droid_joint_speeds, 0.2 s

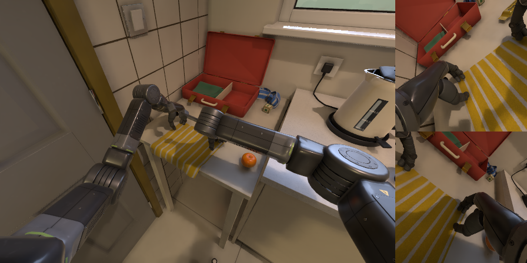R joints 82 2 -85 78 39 -91 93, 563 60 859, 1 4 -100, 95 -31 0, 35, tips 15 22 125, 23 72 125, 7 72 125, -10 40 66, -21 39 60. L joints 54 19 -12 71 39 -83 -18, 645 242 858, -2 -3 -100, -89 45 0, 35, tips 15 -21 125, 24 -72 126, 6 -71 125, -9 -40 66, -22 -39 60. Torso joints 242. Base. Head 13 38. Camera 122 21 1336, 71 18 -68, 23 -97 -2

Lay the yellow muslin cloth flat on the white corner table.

[-0.01, 0.00, -0.01, -0.01, -0.01, 0.01, 0.00, 0.64, 0.000, 0.000, 0.000, 0.000, 0.000, 0.000, 0.000, 0.000, 0.000, 0.000, 0.000, 0.000, 0.000, 0.000, 0.000, -0.01, 0.00, 0.00, -0.03, 0.00, 0.03, -0.02, 0.63, 0.000, 0.000, 0.000, 0.000, 0.000, 0.000, 0.000, 0.000, 0.000, 0.000, 0.000, 0.000, 0.000, 0.000, 0.000, 0.000, 0.000, 0.000, 0.00, 0.00, 0.00]
